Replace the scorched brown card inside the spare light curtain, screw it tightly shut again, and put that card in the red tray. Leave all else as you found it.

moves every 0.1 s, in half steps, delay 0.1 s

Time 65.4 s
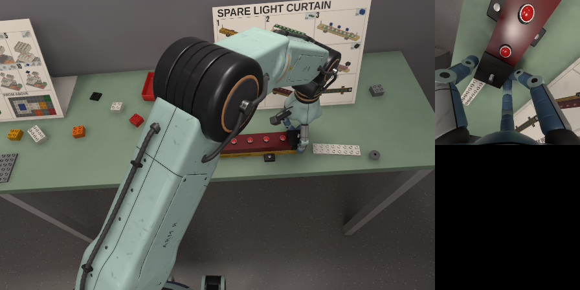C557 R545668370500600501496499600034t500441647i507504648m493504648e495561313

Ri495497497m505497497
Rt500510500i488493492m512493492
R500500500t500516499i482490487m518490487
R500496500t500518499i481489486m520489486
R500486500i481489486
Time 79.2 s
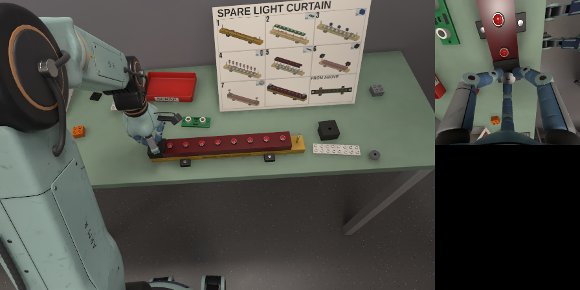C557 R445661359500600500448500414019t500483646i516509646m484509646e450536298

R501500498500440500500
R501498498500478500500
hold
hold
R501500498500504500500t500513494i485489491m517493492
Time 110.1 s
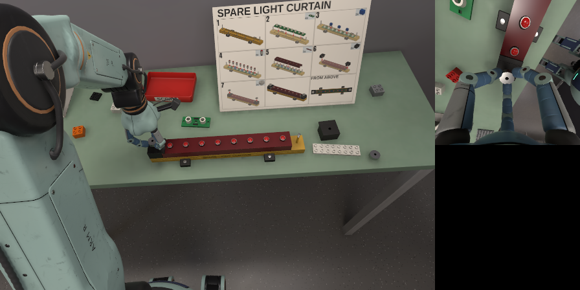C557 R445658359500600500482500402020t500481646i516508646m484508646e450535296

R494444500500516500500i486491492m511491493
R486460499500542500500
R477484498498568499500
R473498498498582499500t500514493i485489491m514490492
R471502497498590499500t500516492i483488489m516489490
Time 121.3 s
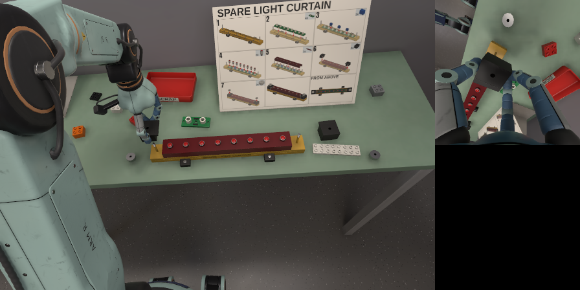C557 R444647369500600501496499600029t500444647i505503647m495503647e450536297

R486506596
R485510599
R485516593
R488524581
R492542553
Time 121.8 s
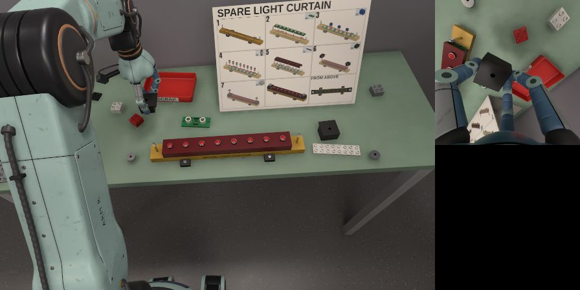C557 R440648394500600500496500600029t500444647i505503647m495503647e448549315

R496558526
R499560508
R500556500
R500546500
R500532500
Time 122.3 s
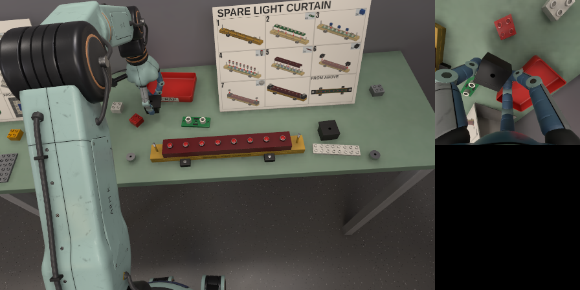C557 R439662401500600500496500600029t500444647i505503647m495503647e447559324

R500518500
hold
hold
hold
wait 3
R501510498
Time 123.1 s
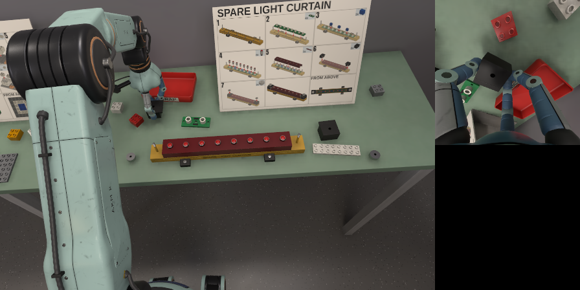C557 R439667401500600500496500600029t500444647i505503647m495503647e447561326

R501522498498500499500
R500528500
R500524500
R500514500
R500504500
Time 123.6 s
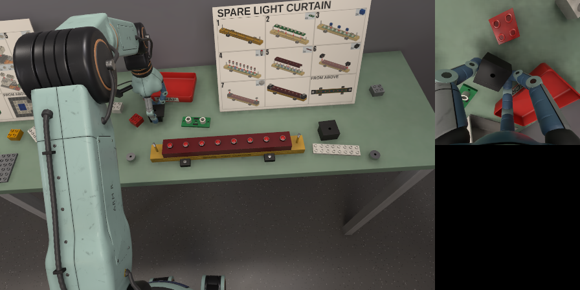C557 R439672401500600499496501600029t500444647i505503647m495503647e447563328

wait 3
Rt500489499i504502500m496502500
Rt500487498
Rt500487498m496503500
Rt500492499i504503500m496503500
Rt500499501i504503500m496503500
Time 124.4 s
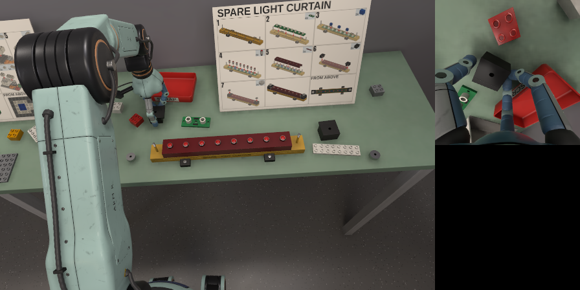C557 R439673401500600500496500600042t500433645i509504647m491505647e447564328

Rm496502500
Rt500503502i504502500m496502500
Rt500502501i504503500m496503500
Ri504502500
hold
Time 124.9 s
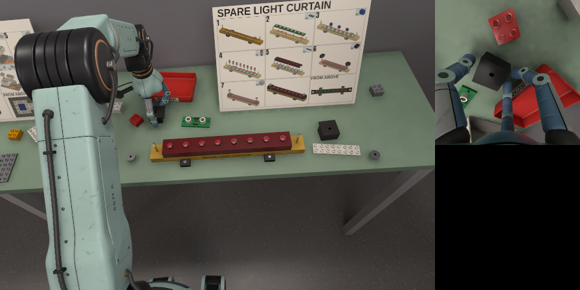C557 R439673401500600500496500600051t500432647i514508646m486508647e447564328

hold
Rm499500500
Rt500501500
R500492500
R500482500
R500470500
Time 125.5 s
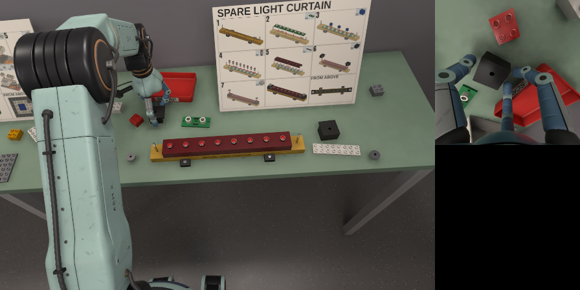C557 R439672401500600500496500600054t500433647i516509647m484510647e447563328

R500462500
R500468500
R500478500
hold
R500498500
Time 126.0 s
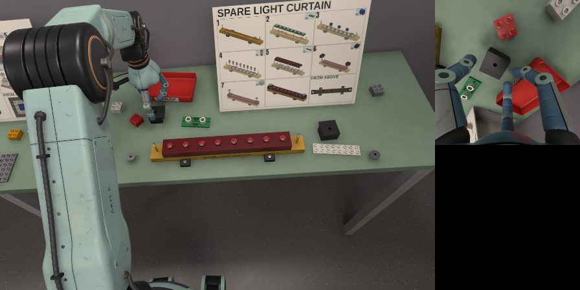C557 R439664401500600500496500600054t500433647i516509647m483510647e447560325

hold
hold
R500484500t500516500i528516500m472516500
R503468499
R518456488m478513499
R536456473
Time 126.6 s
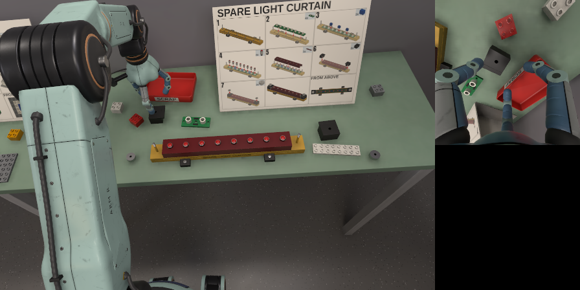C557 R440659401500600500496500600079t500448647i539522647m461522647e447558324

R558474461
R576496448
R585508443
R588510440
R586510439
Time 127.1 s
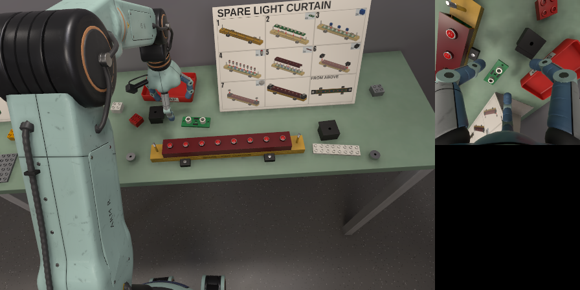C557 R459656388500600500496500600086t500449647i544525647m456526647e454548314

R589510438
R588510440
R587510442500502500500
R585510441
R577508446
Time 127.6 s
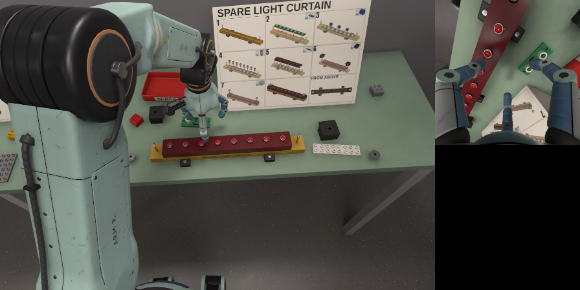C557 R484659371499600500497500600086t500449647i544525647m456526647e463542306

R557506460
R535504475
R517502489
hold
hold
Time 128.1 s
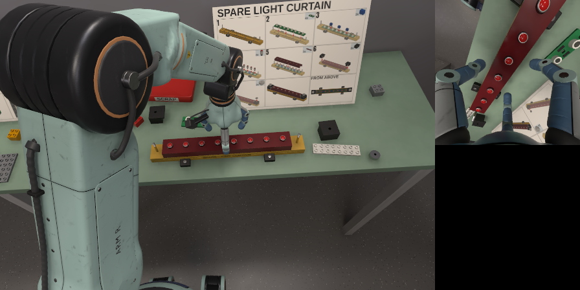C557 R495660363500600500497500600086t500449647i544525647m456526647e468541302

hold
hold
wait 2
R500508500
R500518500500498500500
R499528502
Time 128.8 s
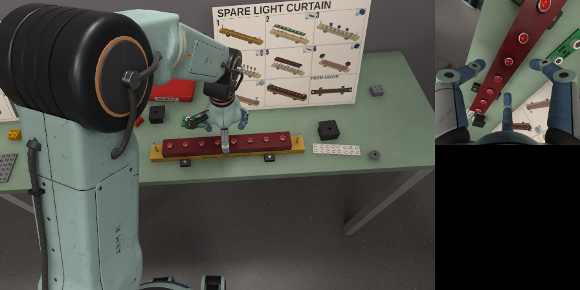C557 R495661363500600500497500600086t500449647i544525647m456526647e468541303

R499532502
R500528500
R501520498
R500512500
hold
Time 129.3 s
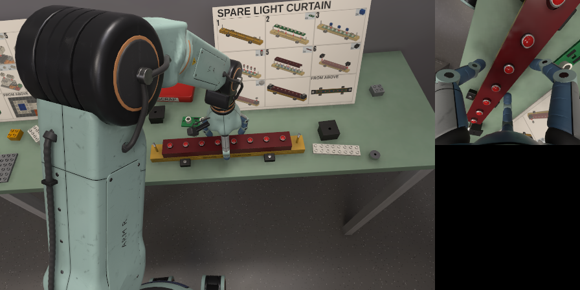C557 R495668364500600500496500600086t500449647i544525647m456526647e469544307

hold
hold
Rt500513500i488494500m511493500
hold
hold
Rt500505500i496497500m505498500
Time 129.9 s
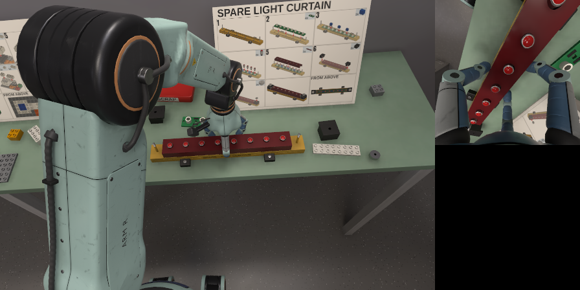C557 R495668364500600500496500600066t500459647i535521647m464521647e469544307

Rt500508499i495496500m506497500
Rt500510498i494494499m507495499
Rt500512497i493493498m508493499
R500500500t500513496i493491497m507492498
Rt500514496i492490497m506491498
Rt500515495i492489496m505490497
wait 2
R500486500
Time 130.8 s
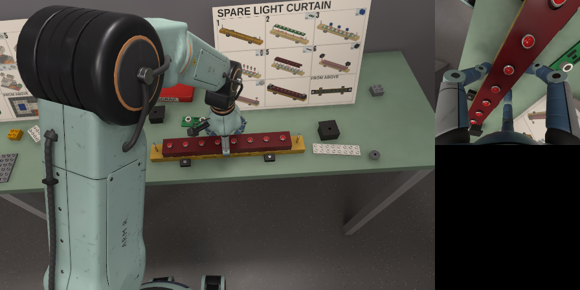C557 R495668364500600500496500600060t500461646i532520646m468519647e469544307

R500470500
R500458500
R500450500
R498444499
R491444501
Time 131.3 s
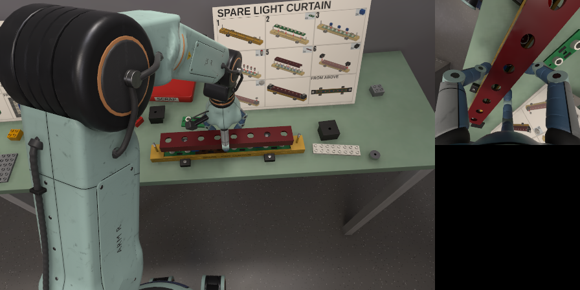C557 R495660364500600500496500600060t500461646i532520646m468519646e468541303

R466454504500498500500
R440468506
R415482508500496500500
R402494509500494500500
R398498509499494502500
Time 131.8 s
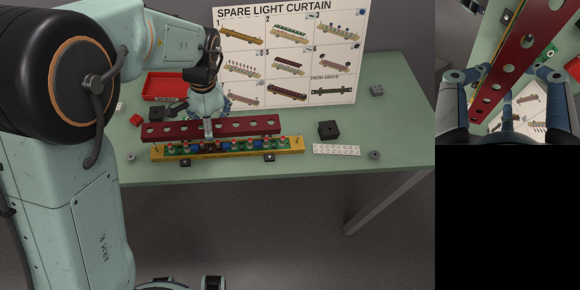C557 R482649365500600500494500600060t500461646i532520646m468519646e461536296

R397500511499496502500
R399500512499496502500
R397500511499494502500
R398500509500494500500
R398500509500494500500
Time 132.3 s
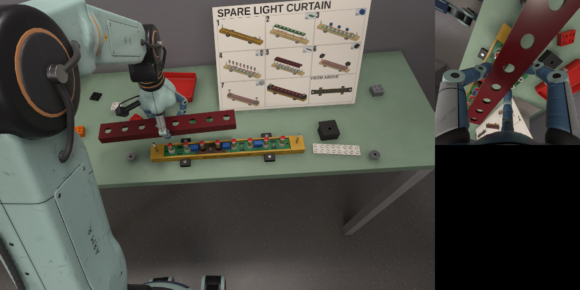C557 R454649368500600500489500599060t500461646i532520646m468519646e453536296

R395500510499494502500
R397498511
R399498510501496503500
R399500510501494503500
R402506509499494502500
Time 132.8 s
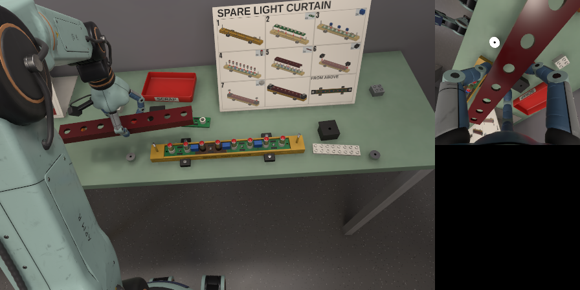C557 R425649370501600500485500599060t500461646i532520646m468519646e444538300

R413514509499496502500
R444534506
R473554502499498502500
R491562501
R497556501
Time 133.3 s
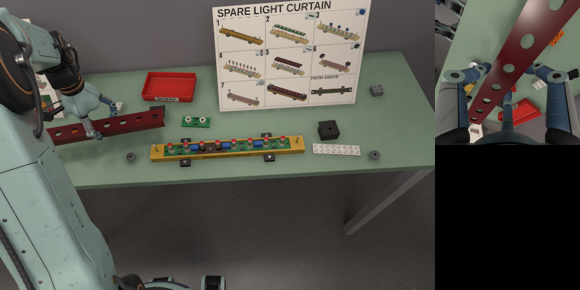C557 R406656372500600499481501598060t500461646i532520646m468519646e436544307

R500546500502500501500
R501532498
R501516498
R502504501
hold
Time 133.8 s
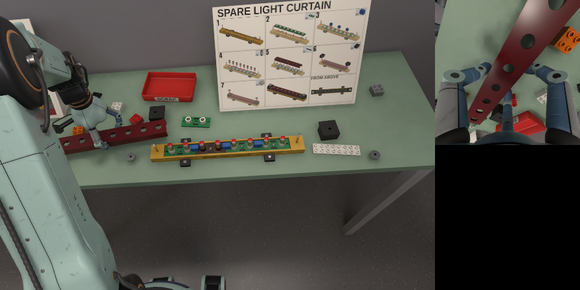C557 R406667372500600500481500598060t500461646i532520646m468519646e434548311

hold
hold
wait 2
R498512499
R499524497
R499528497499498497500
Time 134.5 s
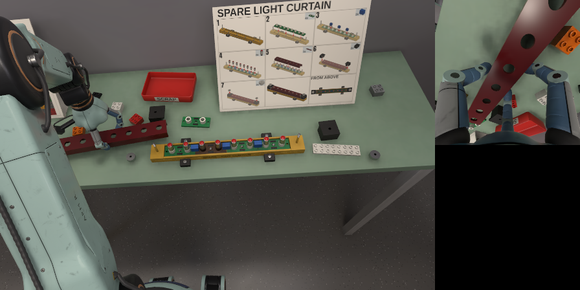C557 R406669372500600500481500598060t500461646i532520646m468519646e434549312

R501526498
R500514500
R500504500
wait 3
Rt500501500i500499500m500499500
Rt500499500i499500500m501500500
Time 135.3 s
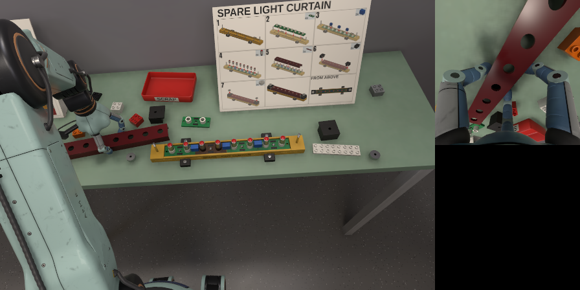C557 R406674372501600500480500598062t500459647i533520646m467519647e432551314

Rt500498500i502501500m498501500
Rt500497500i504502500m496502500
Rt500491500i510505500m489506500
Rt500490500i511505500m490505500
Rt500494500i507503500
hold
R500492500
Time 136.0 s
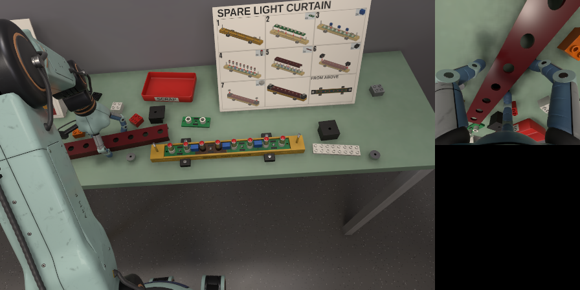C557 R406674372501600500480500598084t500449647i543525646m457525647e432551314

R500482500
R500466500
R500456500
R500464500
R500476500
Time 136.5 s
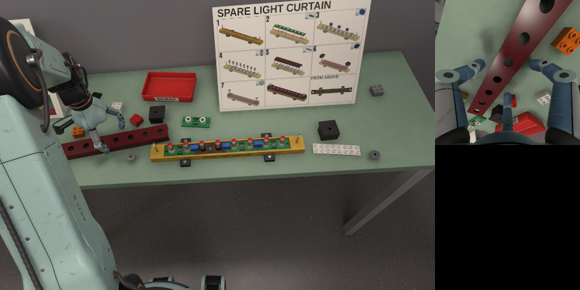C557 R406667372501600500480500598085t500449647i543525646m456525647e433548311

R500488500
hold
hold
R500486500t500506500i495497500m505497500
R500470500t500512500i490494500m510494500
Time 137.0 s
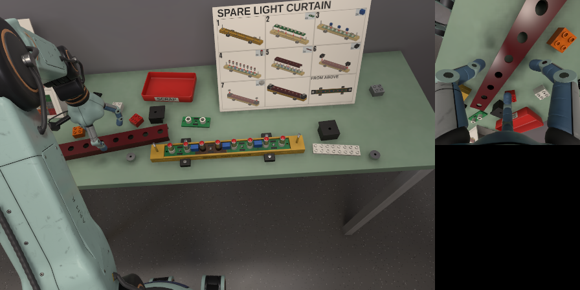C557 R406664372501600500480500598085t500449647i543525646m456525647e434547310

R503454499t500512500i490494500m510494500
R509444499t500512500i490494500m510494500
R534450496500502500500t500502500i497498500m503498500
R561466492500504500500t500510498i488493497m512493497
R579484490500506500500t500504500i496498500m504497500
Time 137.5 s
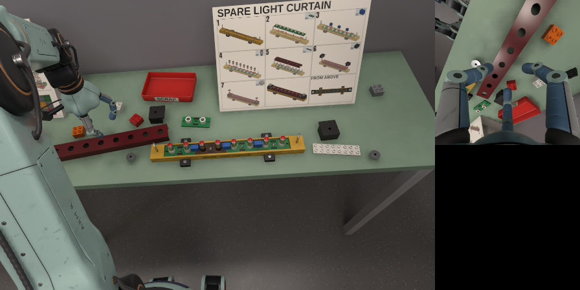C557 R409652371501600500481500598057t500464647i531518646m468518647e438542304

R592494489500508500500t500502500i499499500m502499500
R598500487500506500500t500509498i490494497m511494497
R600500486498506499500t500501500i500500501m501500500
R598500487498508499500t500499501m498501501
R598500487501508498500i505503502m494503502
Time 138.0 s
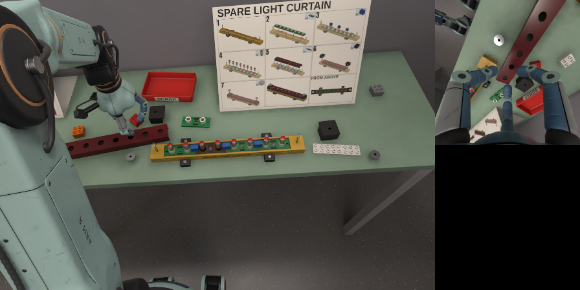C557 R434650368500600500487500599036t500473645i522513644m479513645e447537298

R600500486501506498500
R598500487500506500500t500499500
R595502488500508500500
R588506489499506497500i501500500
R568526490499504497500
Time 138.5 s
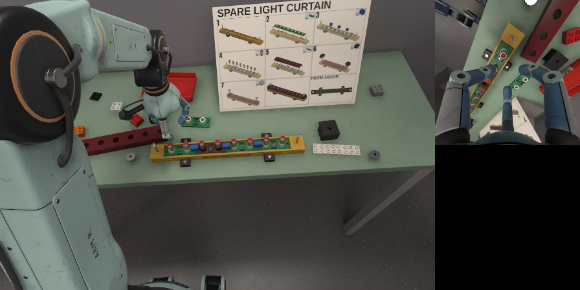C557 R461650364499600500494500600046t500469647i527516646m473515646e455535295

R543546493501504498500
R520544497
R506532500
R500518500
hold
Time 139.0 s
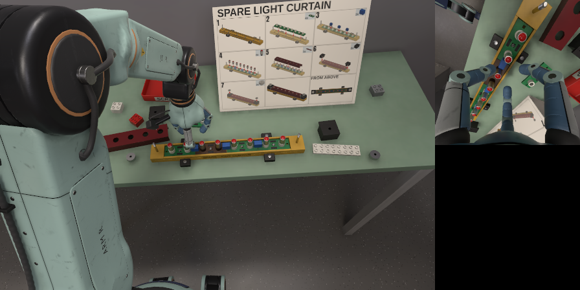C557 R472659363500600500496500600047t500468647i528516646m473515646e459538299

hold
hold
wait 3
Ri494497502m506497502
hold
hold
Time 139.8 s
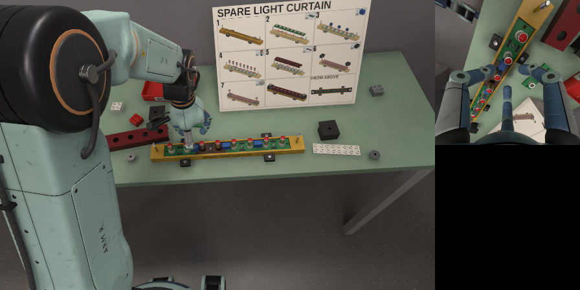C557 R472660363500600500496500600044t500468647i525515648m475514648e459538300

Ri494497501m506497501
Ri494497501m506497501
Ri494496500m506496500
Ri492495499m508495499
Ri492495498m509495498
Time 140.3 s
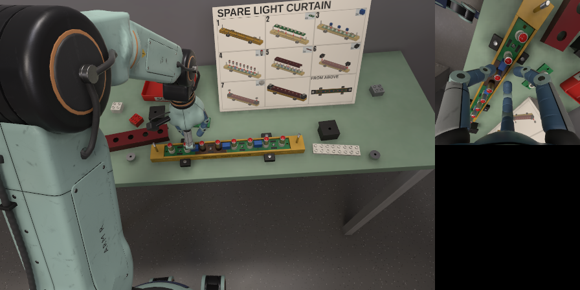C557 R472660363500600500496500600031t500469647i517510649m484510649e459538300

Ri491495498m508495498
hold
hold
hold
R500510500
